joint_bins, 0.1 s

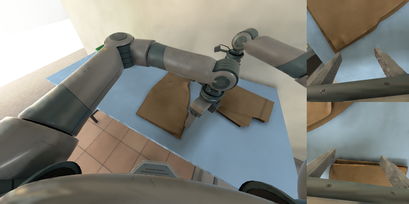R joints 86 50 -81 94 88 -97 -2, 638 -339 92, 0 0 -100, 72 -70 0, 120. L joints 93 -7 -89 108 93 -90 161, 381 -167 93, 0 0 -100, 72 -70 0, 89. Torso joints 614. Base. Head 5 52. Camera 129 5 531, 61 6 -79, 9 -100 0

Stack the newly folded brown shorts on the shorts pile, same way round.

128 128 128 128 128 128 128 240 128 128 128 128 128 128 128 178 128 139 147 116 128 128
